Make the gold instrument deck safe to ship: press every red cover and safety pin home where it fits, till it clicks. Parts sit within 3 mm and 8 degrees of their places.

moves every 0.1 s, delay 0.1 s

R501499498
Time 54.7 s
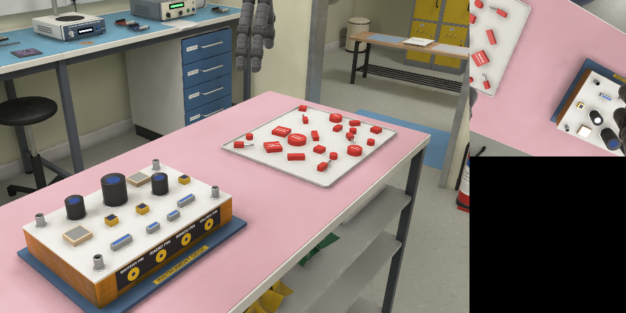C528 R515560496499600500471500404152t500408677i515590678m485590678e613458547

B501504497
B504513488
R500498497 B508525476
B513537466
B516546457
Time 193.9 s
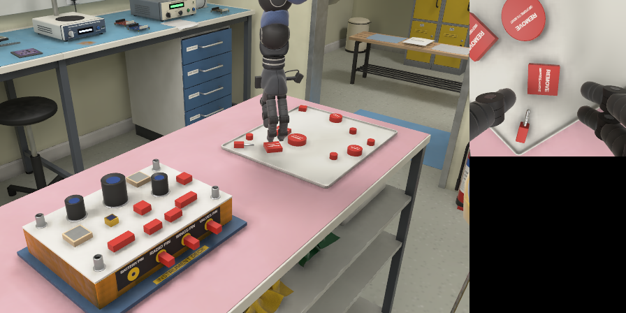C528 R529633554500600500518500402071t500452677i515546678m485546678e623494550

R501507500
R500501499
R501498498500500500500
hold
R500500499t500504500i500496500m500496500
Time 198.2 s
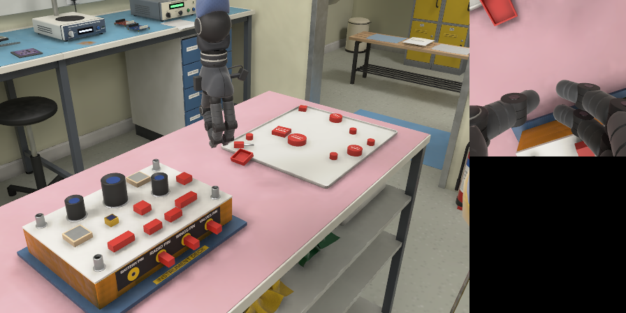C528 R490614506500600500543500410013t500481676i515517678m485516678e583487540

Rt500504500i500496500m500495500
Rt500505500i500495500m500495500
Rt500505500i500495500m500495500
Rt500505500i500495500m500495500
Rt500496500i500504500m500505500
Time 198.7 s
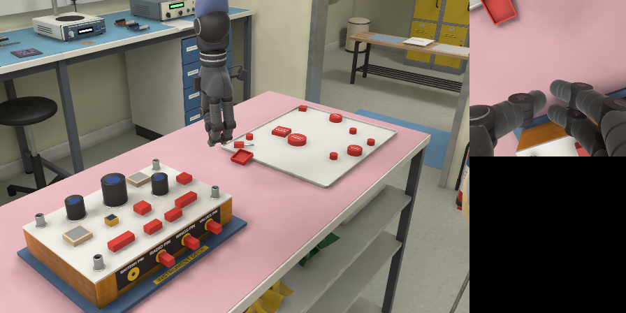C528 R490614505500600500543500410000t500488676i515510678m485509678e583487540

R500493498t500486500i500514500m500515500
R500486499t500478500i500521500m500520500
R503479506501497499500t500475500i500523500m500522500
R507477514502493496500t500481500i500520500m500521500e499476499
R514488526504488493500e492469495
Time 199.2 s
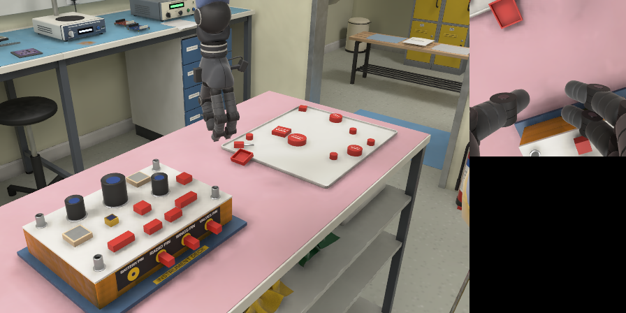C528 R492607509502600502547500412050t500461677i515535678m485534678e584481540

R518504538506484491500m500508500e488478493
R521520542507483490500
R520530541507483491500
R518536535507484493500
R516539528507487494500e492525498
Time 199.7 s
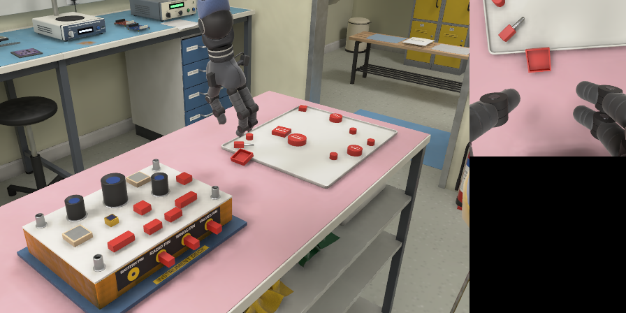C528 R502619530515598515571500430062t500457677i515541678m485541678e579479538

R512537518505491496500
R507532510504495498500
R503523504503497499500
R501516500
R501508498
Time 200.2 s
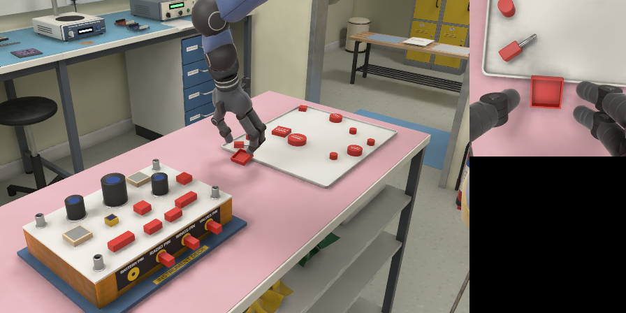C528 R505635537518596522578500437062t500457677i515541678m485541678e575489536

hold
hold
hold
hold
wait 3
R500505501499501499500t500501500i500499500m500499500
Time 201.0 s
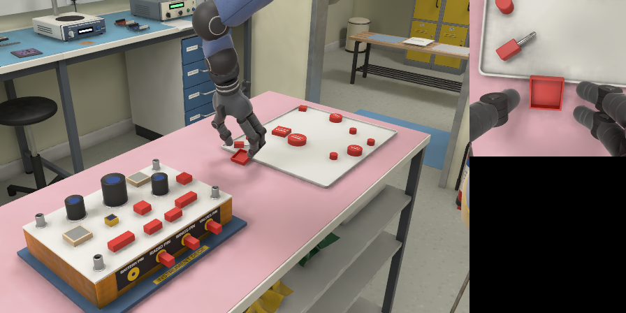C528 R505636537518596522578500437062t500457677i515541678m485541678e575489537

R500511502t500506499i500496499m500496499
R501514502499501499500t500502500i500499500m500498500
R502512501t500507499i500495499m500495499
R502508501t500499500i500500501m500499500
R501504500
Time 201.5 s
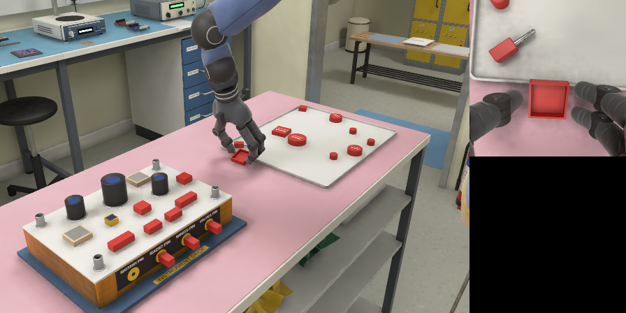C528 R506642539520596520577498436052t500462676i515538677m485537678e574494536

R501501499
hold
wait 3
Rt500504501i500495500m500496501
hold
Rt500505500i500495500m500495500
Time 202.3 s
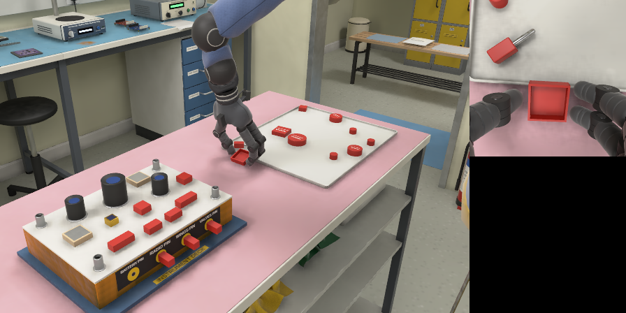C528 R506643539520596520577498436051t500462677i515536678m485535678e574495536

Rt500505500i500495500m500494500
Rt500506500i500495500m500494500
Rt500505500i500495500m500495500
Rt500500499i500495500m500500499
Rt500503499i500498499m500497499
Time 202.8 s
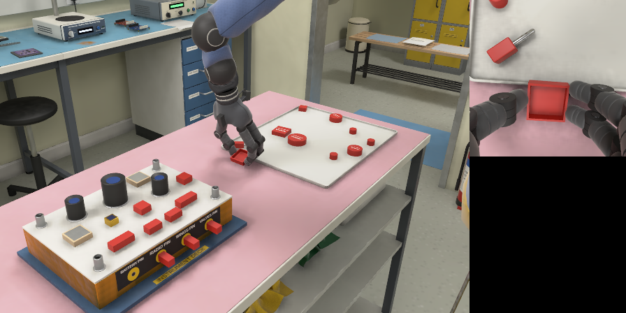C528 R506643539520596520577498436043t500466677i515532678m485532679e574495536

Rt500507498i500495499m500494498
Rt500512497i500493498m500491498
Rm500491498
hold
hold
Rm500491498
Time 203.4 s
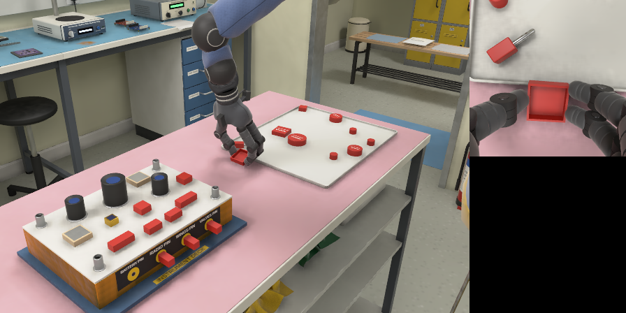C528 R506643539519596520577498436041t500468676i515532678m485531678e574495536

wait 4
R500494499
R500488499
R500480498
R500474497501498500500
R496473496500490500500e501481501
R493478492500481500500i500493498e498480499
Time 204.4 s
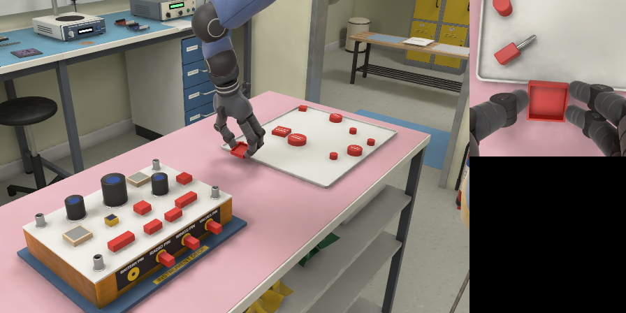C528 R506636539519596521578499437040t500468676i515532678m485531678e576490537

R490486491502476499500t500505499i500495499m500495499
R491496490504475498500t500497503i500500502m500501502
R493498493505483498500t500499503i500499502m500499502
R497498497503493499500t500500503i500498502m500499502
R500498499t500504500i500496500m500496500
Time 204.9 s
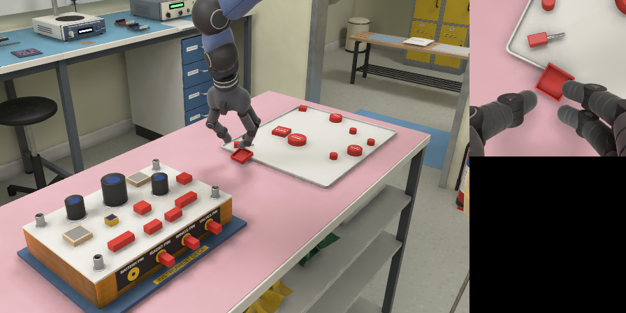C528 R501630535512594532596498471025t500476676i515525678m485522678e572482535

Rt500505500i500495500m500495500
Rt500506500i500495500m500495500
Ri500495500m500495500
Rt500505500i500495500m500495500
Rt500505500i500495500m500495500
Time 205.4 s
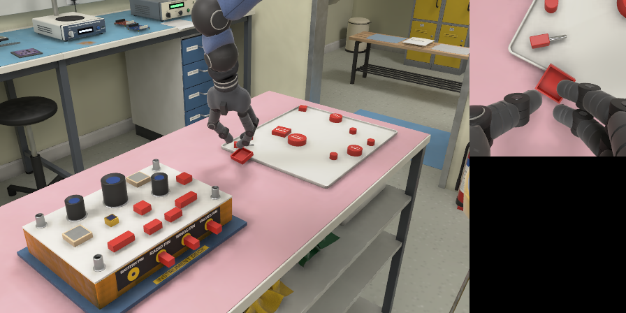C528 R501630535511594532596498471011t500483677i515518678m485516678e572482535

Rt500505500i500495500m500495500
Rt500505500i500495500m500495500
R501499499500503500500t500490500i500507500m500510500
R502499500500508501500t500480500i500517500m500519500
R503501502500514502500t500477500i500522500m500521500
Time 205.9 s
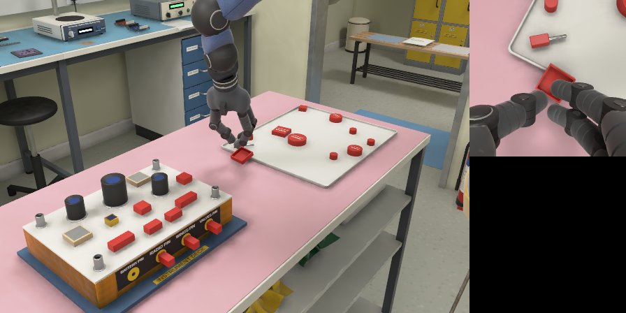C528 R502630535512594531595498468009t500484677i515516678m485515678e572483535

R504503504500520503500t500480500i500520500m500521500
R505506504500522503500i500513500
R505508503500521502500
R504508503500518502500
R503507502500514502500
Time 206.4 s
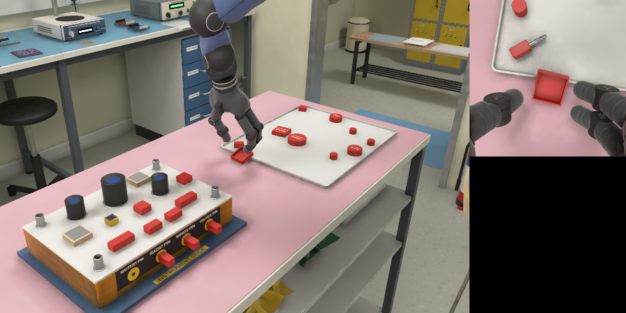C528 R504634538518595525577502436056t500460677i515539678m485539678e574490536

R502504500500508501500
hold
R500499499500501500500
hold
hold
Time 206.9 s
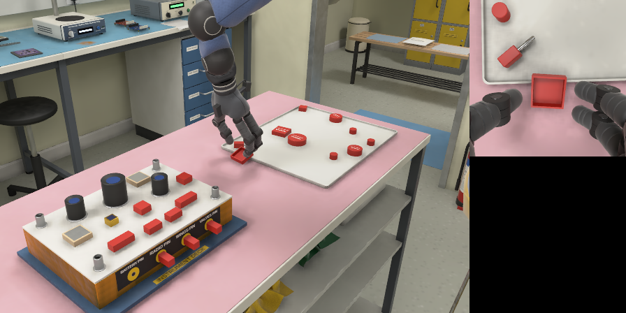C528 R504636539519595523570503429057t500460677i515539678m485540678e575491536

R501498498
hold
R501502499t500502500i500498500m500499500
R502508501500500498500t500506499i500496499m500496499
R503512501t500502500i500498500m500498500
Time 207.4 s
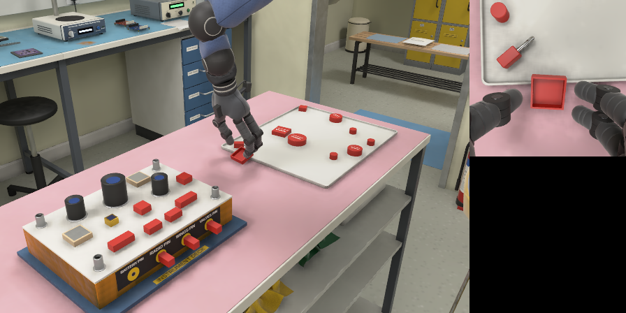C528 R505637539520595523570503428056t500460677i515539678m485539678e575492536

R502512501t500506499i500496499m500495499
R502508502t500499500i500500501m500499500
R503504500i500500501
R502501499i500501500
hold
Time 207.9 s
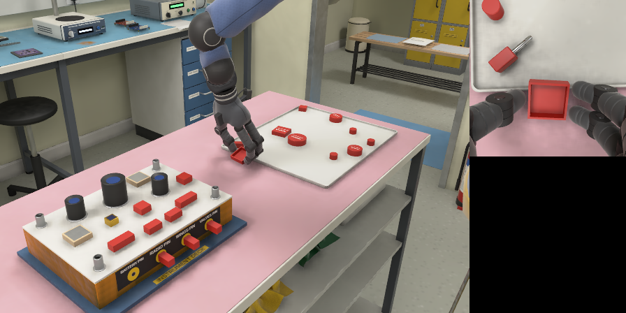C528 R506642540521595523570501428050t500463676i515537679m485536678e573496535

Rt500499500
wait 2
Rt500501500i500499500m500499500
Rt500505500i500497500m500497500
Rt500501500i500499500m500499500
Rt500505499i500496499m500496499
R500499499499497499500t500499500i500499500m500499500
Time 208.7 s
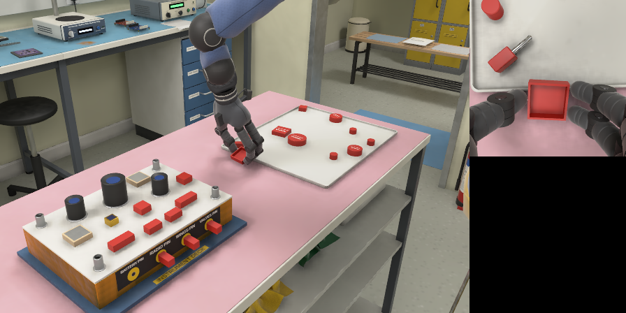C528 R506642540521595523570502428047t500465676i515534678m485534678e573496535

R500499499498492498500
R500498499497487497500m500501501
R501499499496484497500
R500499499496483497500
R500499500496484497500
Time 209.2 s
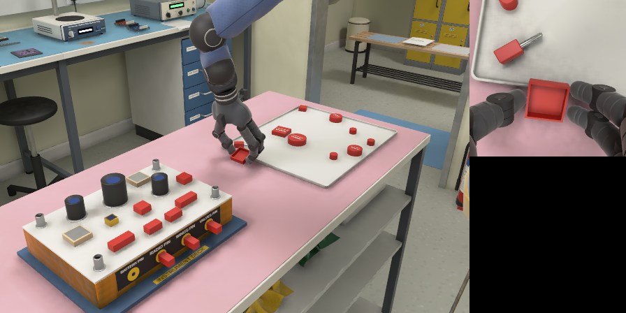C528 R506642540521595522583495444047t500464676i515534678m485534678e573495535

R500500500497488498500
R501500499498494499500
R501500499
Rt500501500
hold
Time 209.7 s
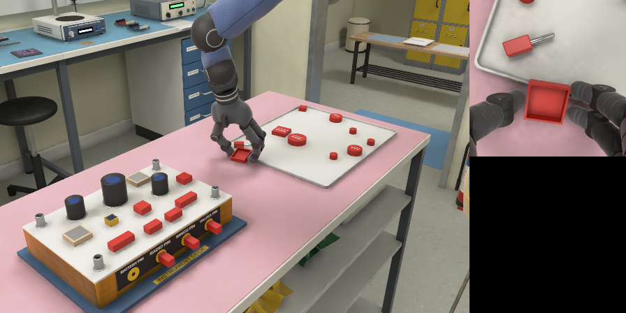C528 R506643541520596521590491457047t500464676i515534678m485534678e573494535

hold
R501500498501504500500t500505500i500495500m500495500
R501500498502507501500
R501500499501505501500t500499500i500500501m500495500
Ri500501500m500499500
Rt500506499i500495499m500496499
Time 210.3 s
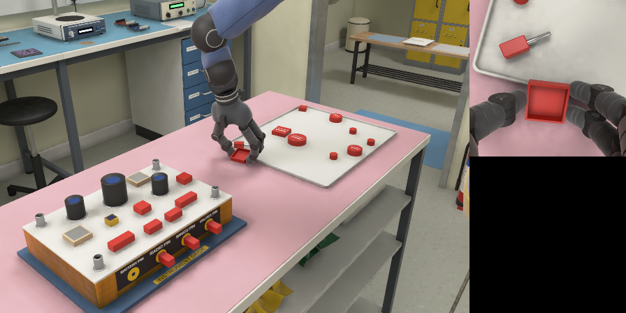C528 R506643540520596521587493452044t500465676i515533679m485530678e573495535

Rt500512498i500491498m500492498
Rt500517496i500488497m500489497
hold
Ri500488497m500488497
hold
R501498498
R501494498
R500488499
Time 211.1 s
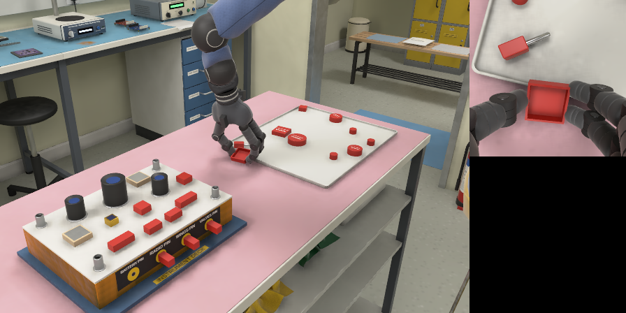C528 R506643540520596521587492452040t500467676i515532678m485530678e573495535

R500480499
R500474498500499500500
R496474495500492500500e499481500
R492478492500483499500
R490487490502479499500
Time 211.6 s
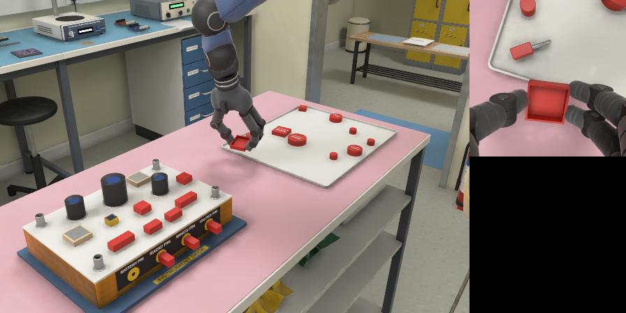C528 R504631539517596523593492463040t500467676i515532678m485530678e574485536

R490494490505478499500
R490498489511477498500
R490498488518477498500
R491498487522477500500e470507483
R491499488523477502500e477517487
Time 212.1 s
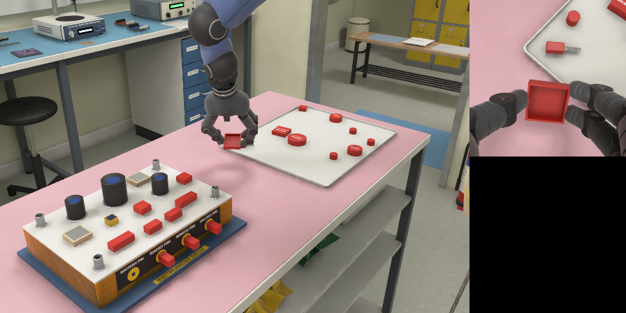C528 R499630535507588547600493499040t500467676i515532678m485530678e566481531

R493500489522477504500
R493499489522477505500
R493500489522477507500e487526490
R492500489522478509500e500541499
R493501490521478511500e513547508
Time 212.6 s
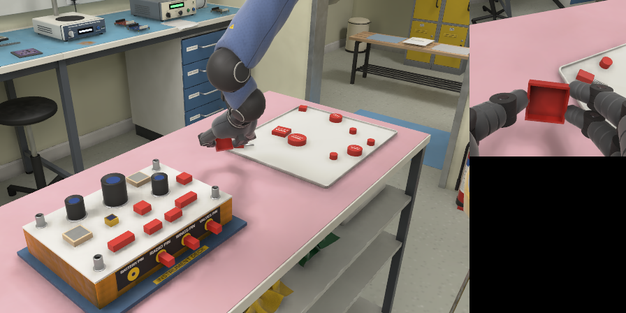C528 R493629530470560575591494541040t500468676i515532678m485530678e556493525

R493502490520478512500e520543511
R494501491518484511500e528547512
R495499492516491511500e529550508
R495501491515495512500e519547500
R493501488517496514500e506543490
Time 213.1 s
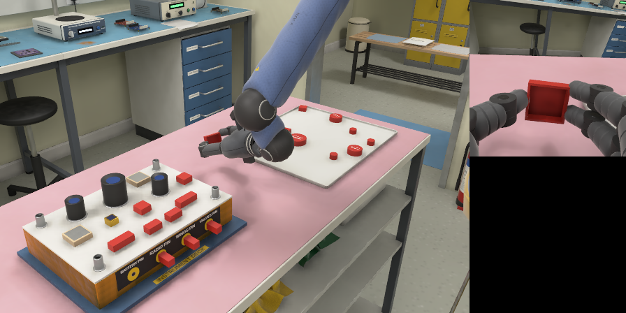C528 R488629527444528578580493559040t500468676i515532678m485530678e573521530

R493504489516497512500
R496513492509498508500
R499520497
R501520498501500501500
R502516499
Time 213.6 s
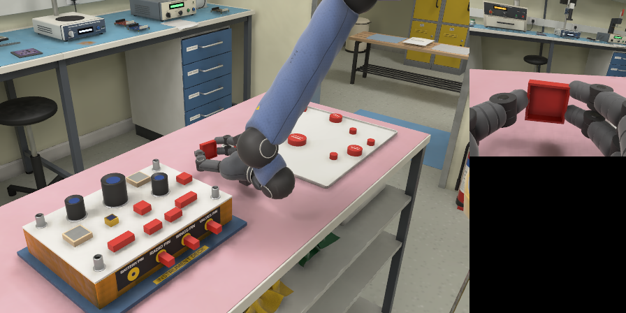C528 R486636525441509580580493560040t500468676i515532678m485530678e569534524

R502508499
hold
R500498498
hold
hold
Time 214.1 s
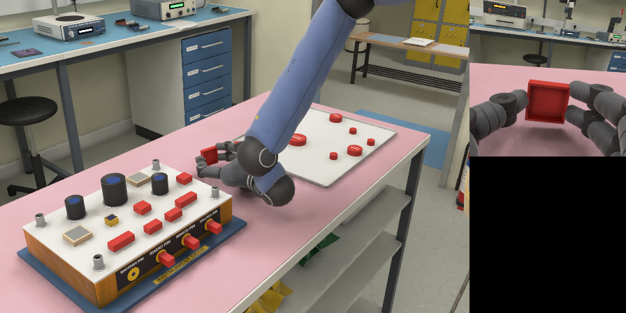C528 R486639525441509580580493560040t500468676i515532678m485530678e568535523

R501501499498500499500
R501503499497500497500
R500504498497500497500
R500505498497500498500
R500504498
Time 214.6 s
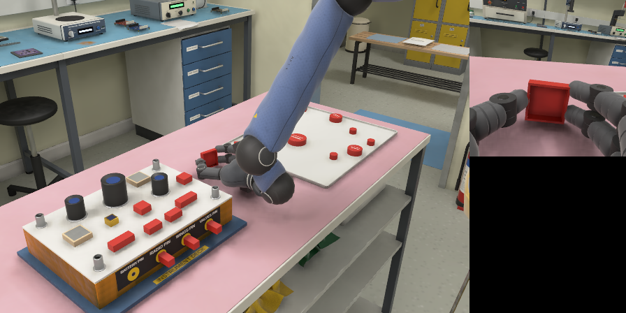C528 R486641525441515579579493561040t500468676i515532678m485530678e565533522

R500502498
R501502498
hold
hold
R501500498t500511497i500491498m500491498
R502500497t500504499i500497499m500497499
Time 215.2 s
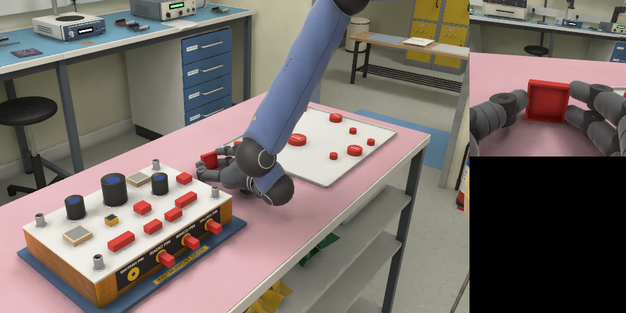C528 R486643525441515579579494561040t500467676i515532678m485530678e564533521

Rt500499500i500501500m500501500
R502499497t500498500i500502500m500502500
R501498497t500497500i500503500m500503500
Rt500496500i500504500m500504500
R500497498t500490500i500509500m500511500
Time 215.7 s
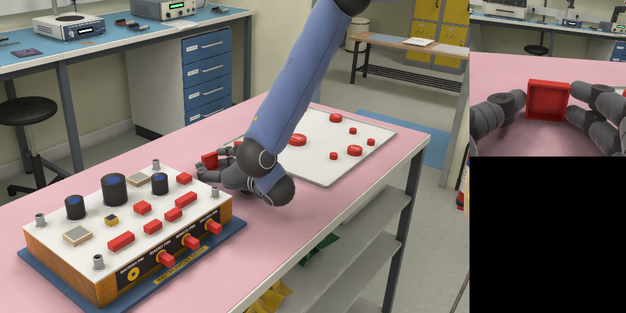C528 R487643524441516579579494560045t500465676i515534678m485532678e565534522

Rt500492500
R501497498t500495500
hold
hold
hold
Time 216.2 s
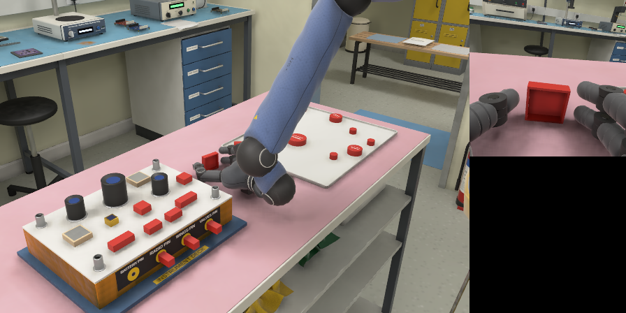C528 R487642524441516579579493561063t500456676i515542678m485542678e566533522

hold
R500495498498500498500
R500491498495501496500
R499487499491501494500
R500485499489500492500
R499483499488500491500e466427495
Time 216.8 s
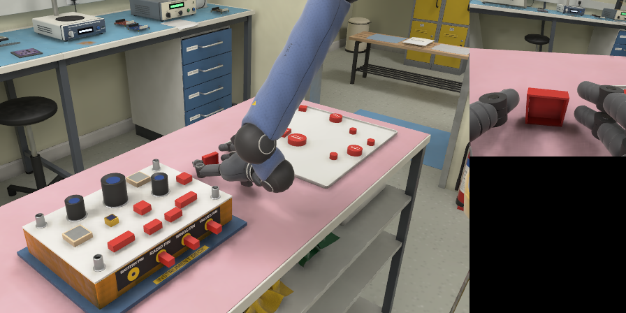C528 R487639524442529576579494562064t500456676i515542678m485543678e560520523

R500483499487502490500e470425494
R501485500486502489500e479427495
R501484501485501488500e495429502
R501484502482501486500e520439517
R501483504479501485500e537447524
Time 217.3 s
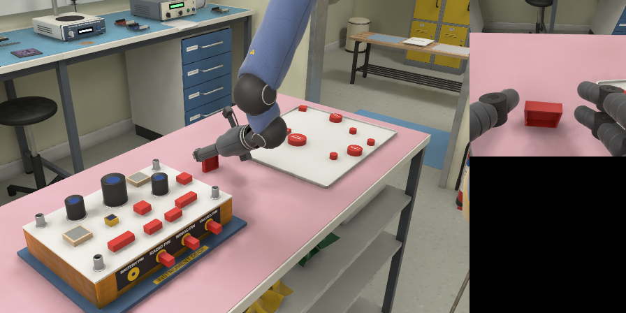C528 R487632525453558566579494561064t500456676i515542678m485543678e557486526

R501485510477500484500e540453523
R502488514475500483500e543463522
R501491516475500483500e550489526
R502494518475500483500e552512527
R503497520476500483500e540528521
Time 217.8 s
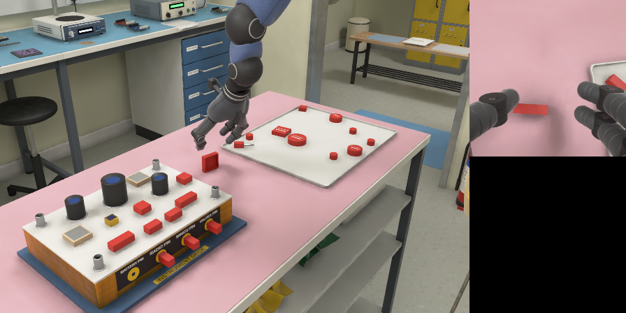C528 R488628532475590535578497562064t500456676i515542678m485543678e580475538

R502498518477500484500e525533513
R501500512479501486500e508529505
R501501508483501488500e494521499
R500506503488500492500e486516494
R500512500493500495500
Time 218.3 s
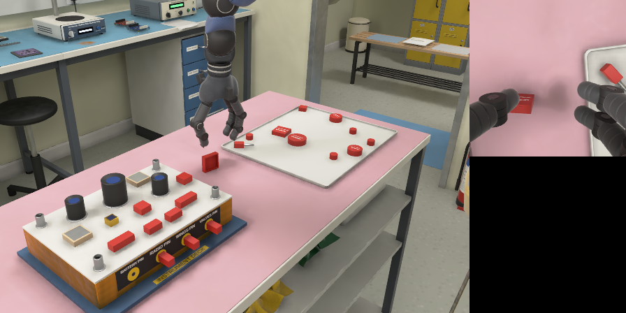C528 R490630538497600504578500562064t500456676i515542678m485543678e585485541

R500512499
R503514496
R504506495500500500500
R506501492
R506499491
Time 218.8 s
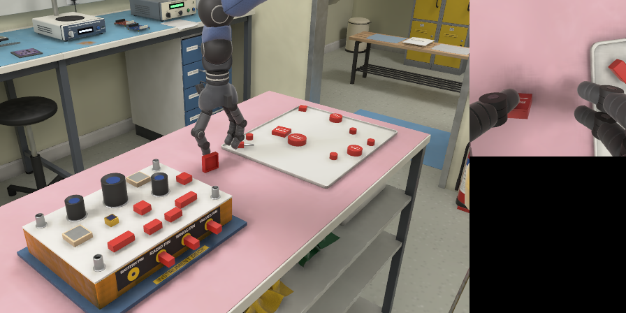C528 R491636536500600499578500562064t500456676i515542678m485543678e583490540

R506498491
R507498491
R507499491
R507499491
R505498491
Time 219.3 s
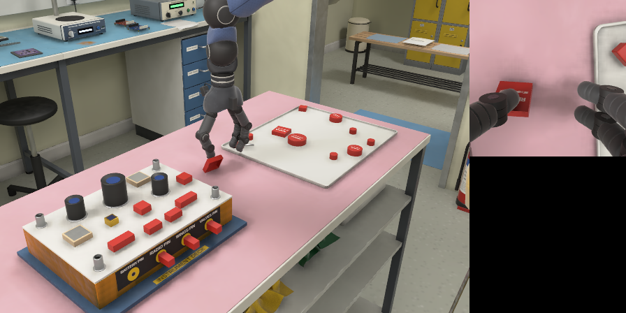C528 R495636532500600500578500562064t500456676i515542678m485543678e585489541

R501496492
R496495490
R491497483
R489500477
R491501478
